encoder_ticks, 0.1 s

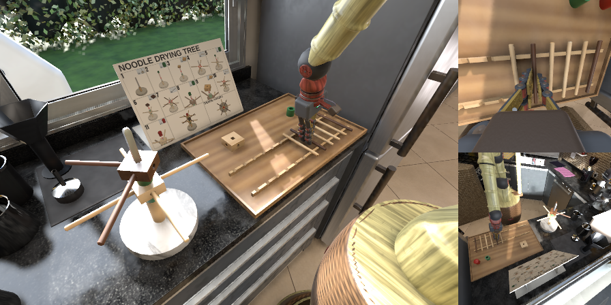R joints 15 5 40 104 -26 29 4, 478 -186 36, 1 -23 -97, 6 -97 23, 9. Torso joints 258. Camera 115 404 536, 61 -43 -67, -58 -81 -1
2224,2102,2509,3226,1747,2381,2093,9,258

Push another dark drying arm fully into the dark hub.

2217,2071,2481,3244,1775,2418,2062,0,258
